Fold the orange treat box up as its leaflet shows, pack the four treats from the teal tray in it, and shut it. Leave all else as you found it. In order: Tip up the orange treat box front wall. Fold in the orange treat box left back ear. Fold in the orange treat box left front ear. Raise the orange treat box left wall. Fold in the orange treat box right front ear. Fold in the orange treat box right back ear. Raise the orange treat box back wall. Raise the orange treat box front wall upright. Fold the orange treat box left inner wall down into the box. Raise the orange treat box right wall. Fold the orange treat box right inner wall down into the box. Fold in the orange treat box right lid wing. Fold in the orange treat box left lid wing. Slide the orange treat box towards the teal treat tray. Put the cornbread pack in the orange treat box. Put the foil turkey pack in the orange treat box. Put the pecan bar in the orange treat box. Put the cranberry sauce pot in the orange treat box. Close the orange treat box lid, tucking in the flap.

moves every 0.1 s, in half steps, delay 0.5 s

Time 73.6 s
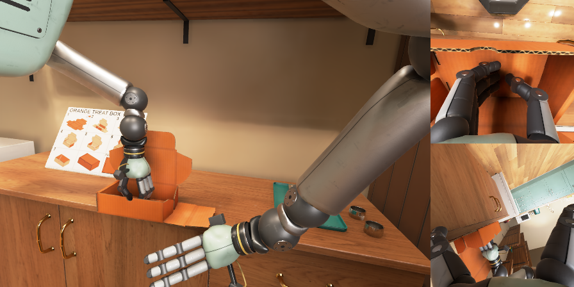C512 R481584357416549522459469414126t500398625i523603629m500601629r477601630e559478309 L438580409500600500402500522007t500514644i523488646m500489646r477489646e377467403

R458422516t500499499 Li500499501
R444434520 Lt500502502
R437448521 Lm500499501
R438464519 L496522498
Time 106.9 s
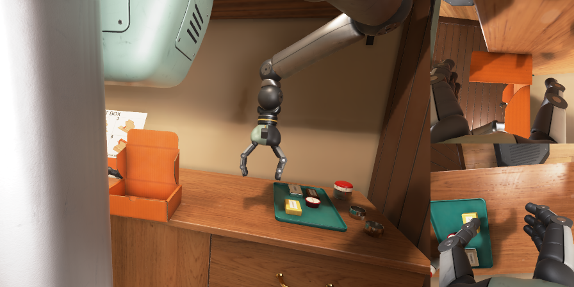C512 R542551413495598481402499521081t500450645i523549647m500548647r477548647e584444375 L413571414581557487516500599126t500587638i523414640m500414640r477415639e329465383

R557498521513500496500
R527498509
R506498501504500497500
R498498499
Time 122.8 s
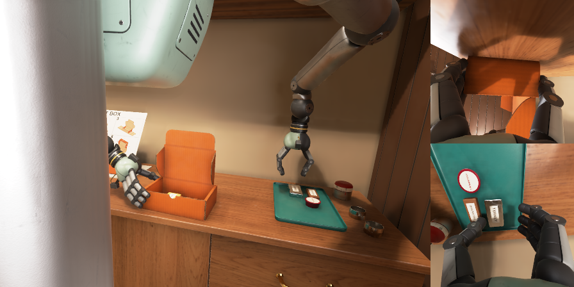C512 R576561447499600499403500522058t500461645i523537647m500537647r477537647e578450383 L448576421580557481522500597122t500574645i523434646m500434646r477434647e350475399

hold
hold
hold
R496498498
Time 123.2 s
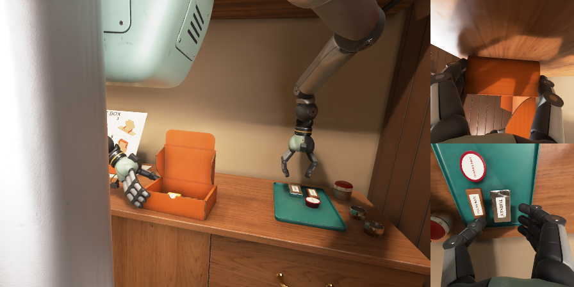C512 R579562449500600500403500523058t500461645i523537647m500537647r477537647e576452385 L448576421580557482522500597122t500574645i523434647m500434646r477434647e350475399

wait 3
R497522496
R495546497
R494556499
R496552500
R496542498
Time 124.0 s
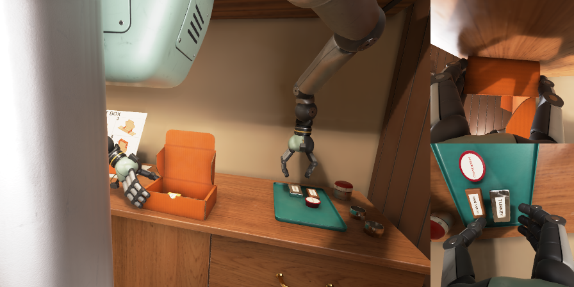C512 R579562449500600500403500523058t500461645i523537647m500537647r477537647e576452385 L448576421580557482522500597122t500574645i523434647m500434646r477434647e350475399

R496530498
R494518499
R494508499
hold
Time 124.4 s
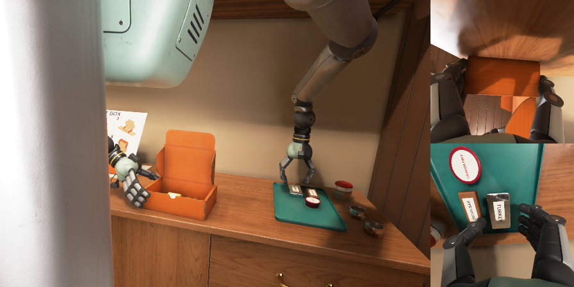C512 R578572449500600499403500523058t500461645i523537647m500537647r477537647e572459387 L448576421580557482522500597122t500574645i523434647m500434646r477434647e350475399

hold
R499498497t500502500i500498500m500498500r500498500 Lr500512502
Rt500505500i500495500m500495500r500495500
Ri500495500m500495500
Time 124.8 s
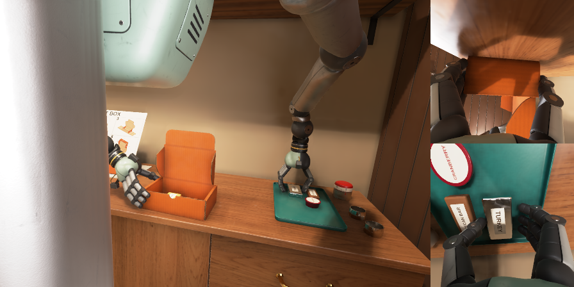C512 R577579449500600500403500523058t500461645i523537647m500537647r477537647e570463388 L448576421580557482522500597122t500574645i523434647m500434646r477434647e350475399

Rt500505500i500495500m500495500r500495500
Rt500506500i500495500m500495500r500494500
Rt500506500i500495500m500495500r500494500
Rt500501500i500495500m500495500r500494500
Rt500503499i500499500m500499500r500499500
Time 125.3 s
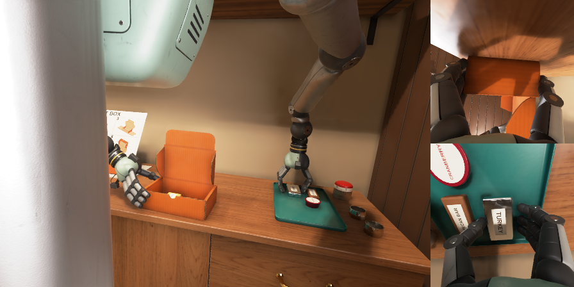C512 R577579449500600500403500523052t500464646i523533647m500533647r477533647e570463388 L448576421580557482522500597122t500574645i523434647m500434646r477434646e350475399

Rt500507498i500498499m500498499r500498499
Rt500511497i500497499m500497499r500497499
Ri500496499m500496499r500496499
Rt500510498i500495499m500495499r500495499
R499500497
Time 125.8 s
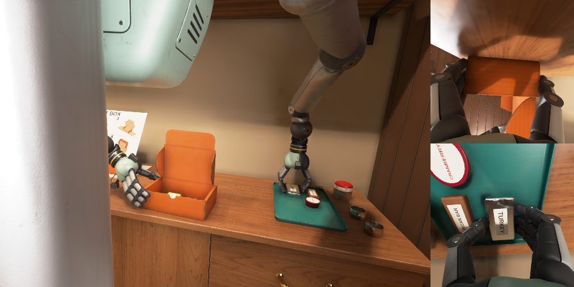C512 R577579449500600500403500523045t500466646i523529647m500528647r477528647e570463388 L448576421580557482522500597122t500574645i523434647m500434646r477434646e350475399

hold
R498496499
R499498497 Lt500479506i500520503
R499496497
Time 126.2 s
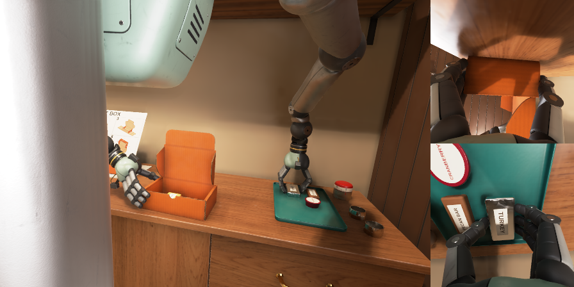C512 R577579449500600500403500523043t500468645i523529647m500529647r477529647e570463388 L448576421580557482522500597122t500574645i523434647m500434646r477434646e350475399

R499480497
R499460497
R497436496e517456493
R491422491e523448487
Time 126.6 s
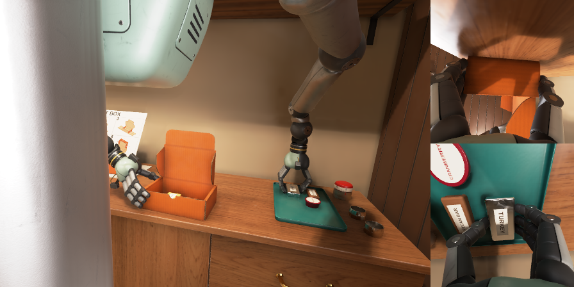C512 R577579450500600500403500523043t500469645i523529647m500529647r477529647e570463388 L448576421580557482522500597122t500574645i523434647m500434646r477434646e350475399

R470424475e530450477
R444434455e536456467
R421454436e533468463
R406470421499502502500
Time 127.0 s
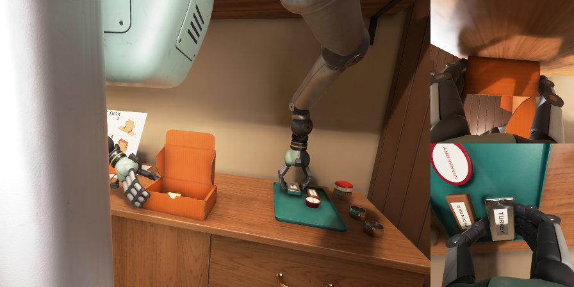C512 R577573449500600500403500523043t500469645i523529647m500529647r477529647e573457386 L448576421580557482522500597122t500574645i523434647m500434646r477434646e350475399

R401486412499502502500
R404496407
R406500403497502501500
R409500403e504502497
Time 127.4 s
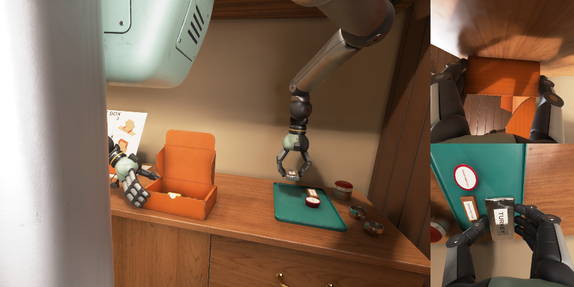C512 R569558443500600500403500523043t500469645i523529647m500529647r477529647e582447379 L448576421580557482522500597122t500574645i523434647m500434646r477434646e350475399

R409500403
R407500406500502500500
R404500411
R397500417
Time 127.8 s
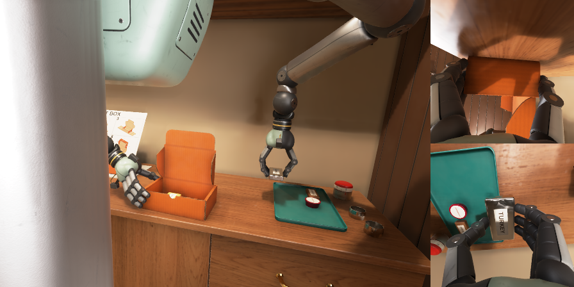C512 R548555424500600501403500524043t500469645i523529647m500529647r477529647e586447372 L448576421580557482522500597122t500574645i523434647m500434647r477434646e350475399

R389500435e434514574
R384500459498502499500e407512591
R380500496497502496500e382512596
R378502526497500494500e365510590
